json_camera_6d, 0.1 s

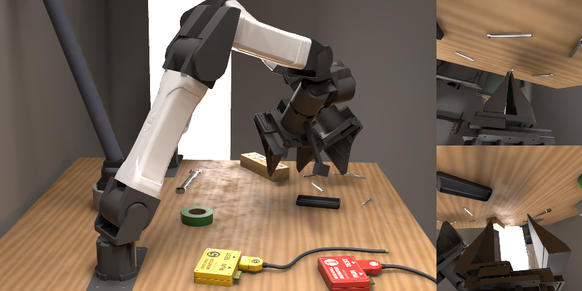R 138 48 1283, -30 63 72, -88 11 -46, 68. L 280 55 1428, 60 79 11, 6 -18 98, 3. Camera 458, 0 -97 -26
{"right": {"position": [0.138, 0.048, 1.283], "rotation": [0.366, 0.771, -0.521, -0.881, 0.107, -0.461], "gripper": 0.068}, "left": {"position": [0.280, 0.055, 1.428], "rotation": [-0.799, 0.582, 0.149, 0.056, -0.175, 0.983], "gripper": 0.003}}

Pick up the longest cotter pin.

{"right": {"position": [0.138, 0.048, 1.282], "rotation": [0.366, 0.771, -0.521, -0.882, 0.108, -0.459], "gripper": 0.068}, "left": {"position": [0.263, 0.018, 1.436], "rotation": [-0.858, 0.512, -0.027, -0.069, -0.064, 0.996], "gripper": 0.000}}
